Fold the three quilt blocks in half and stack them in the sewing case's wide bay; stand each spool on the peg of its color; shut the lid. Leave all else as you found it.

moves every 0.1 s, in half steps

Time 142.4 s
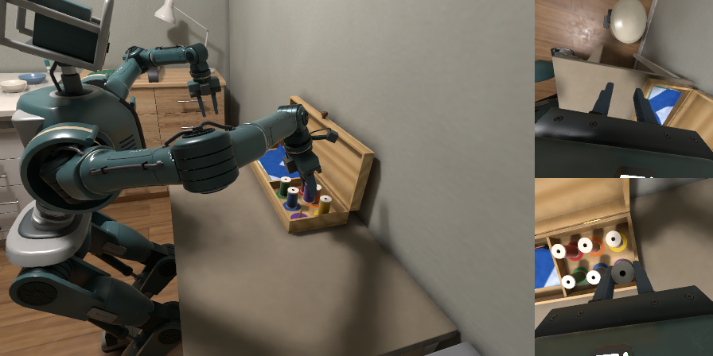C530 R535610426533594511532500405032e482554354 L453599533516599505594483531036e379560565

R486518510
R493522505
R495522503
R495518503
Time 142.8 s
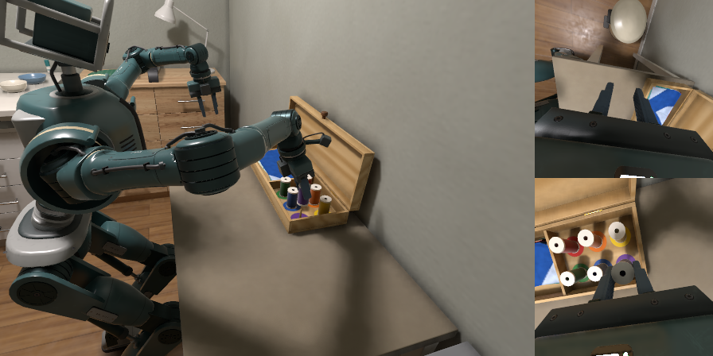C530 R533614428532594511531500405032e482555354 L453599533516599505594483531036e379560565

R496516501
hold
hold
hold
hold
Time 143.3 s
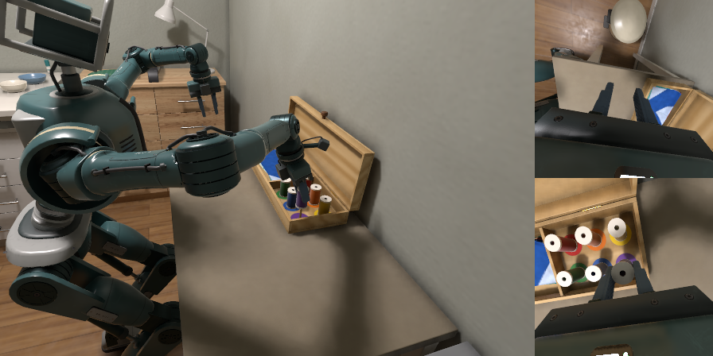C530 R532616428532594511532500405032e483556354 L453599533516599505594483531036e379560565

R502502500
R502504500
R500508500
R500508500
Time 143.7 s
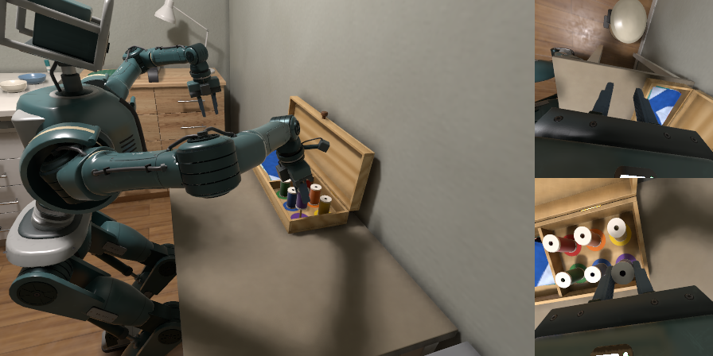C530 R532617428532594511532500405032e483556354 L453599533516599505594483531036e379560565

R500510500
R500510500
R500512500
R500512500
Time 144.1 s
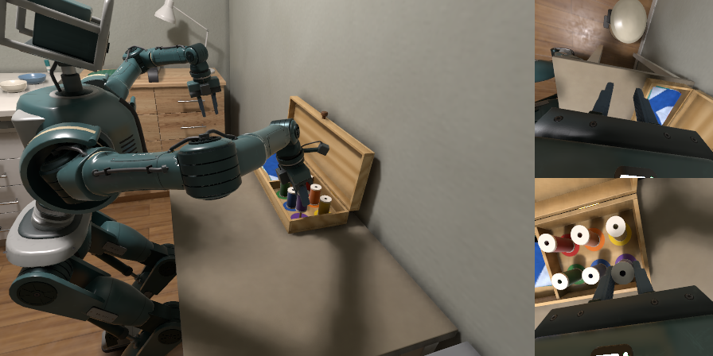C530 R532620428532594511531500405032e483557354 L453599533516599505594483531036e379560565

R500514500
R500514500
R500514500
R500514500
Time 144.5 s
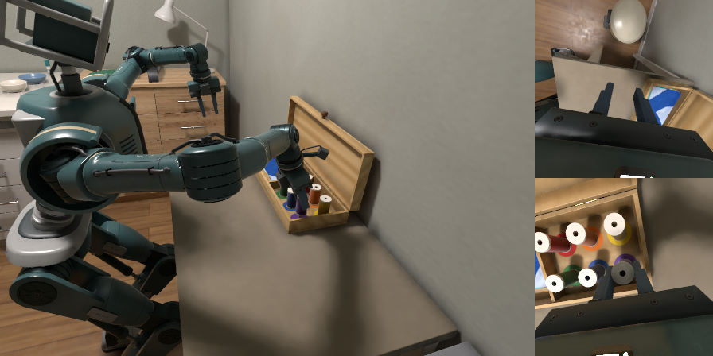C530 R533623428532594511532500405032e484559355 L453599533516599505594483531036e379560565

R498514500
R498516500
R500516500
R500514500
